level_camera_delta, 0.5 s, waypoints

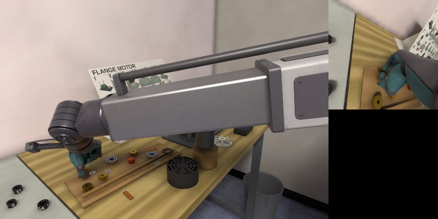R -240 356 505, -1 100 2, -24 -2 97, 0, tips 18 37 104, 19 57 103, 7 32 73, -8 28 67, -17 31 59. Base. Camera 1194, -1 33 94, 100 4 0

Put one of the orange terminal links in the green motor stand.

R559462592500489500500t500503498i500496498m500500500r499500498l500500501 B500500500
